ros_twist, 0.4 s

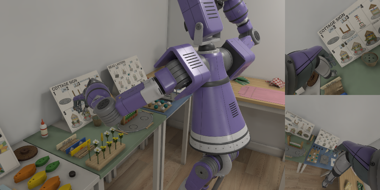R 301 -383 588, 0 0 -100, 100 0 0, 96, tips 15 -12 123, 21 106 124, 4 106 125, -13 107 122. L 581 322 171, 11 3 -99, -95 -28 -12, 13, tips 15 -32 124, 24 -61 126, 6 -60 125, -10 -40 66. Base. Camera -567 930 799, 67 -63 -39, -68 -73 0

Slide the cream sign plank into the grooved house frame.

right_twist: {linear: {x: 0.000, y: 0.000, z: 0.000}, angular: {x: 0.00, y: 0.00, z: 0.00}}
right_gripper: {position: 0.096}
right_thumb: {thumb_x: 0.000, thumb_y: 0.000, thumb_z: 0.000}
right_index: {index_x: 0.000, index_y: 0.000, index_z: 0.000}
right_middle: {middle_x: 0.000, middle_y: 0.000, middle_z: 0.000}
right_ring: {ring_x: 0.000, ring_y: 0.000, ring_z: 0.000}
left_twist: {linear: {x: 0.005, y: 0.172, z: -0.172}, angular: {x: 0.00, y: 0.01, z: 0.00}}
left_gripper: {position: 0.013}
left_thumb: {thumb_x: 0.000, thumb_y: 0.000, thumb_z: 0.000}
left_index: {index_x: 0.000, index_y: 0.000, index_z: 0.000}
left_middle: {middle_x: 0.002, middle_y: 0.000, middle_z: 0.000}
left_ring: {ring_x: 0.000, ring_y: 0.000, ring_z: 0.000}
cmd_vel: {linear: {x: 0.000, y: 0.000}, angular: {z: 0.000}}
